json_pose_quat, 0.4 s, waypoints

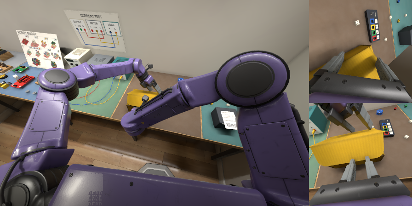R 436 92 965, 74 -7 -67, -10 -100 0, 30. L 601 61 950, -3 -53 -85, -58 -68 44, 94. Base. Camera 122 9 1461, 59 7 -80, 12 -99 0
{"right": {"position": [0.436, 0.092, 0.965], "rotation": [0.019, 0.912, -0.044, 0.408], "gripper": 0.030}, "left": {"position": [0.601, 0.061, 0.950], "rotation": [0.266, 0.914, -0.297, 0.072], "gripper": 0.094}, "base": [0.000, 0.000, 0.000]}

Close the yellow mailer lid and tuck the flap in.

{"right": {"position": [0.464, 0.089, 0.950], "rotation": [0.013, 0.943, -0.046, 0.330]}, "left": {"position": [0.598, 0.060, 0.932], "rotation": [0.266, 0.916, -0.294, 0.066]}}
